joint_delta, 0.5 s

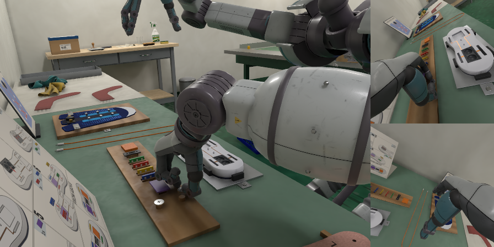R joints 144 53 -72 121 -99 97 -115, 654 -171 339, 0 0 -100, 100 0 0, 119, tips 21 -14 152, 30 130 154, 6 130 155. L joints 101 64 -66 113 92 -59 -19, 687 216 9, 1 -1 -100, -46 89 -2, 3, tips 24 -41 131, 27 -74 133, 9 -55 92. Torso joints 277. Camera 795 776 351, -21 -92 -32, -97 24 -7

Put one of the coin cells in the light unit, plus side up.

L500500500500500500500499t500498502i499499502m499500501
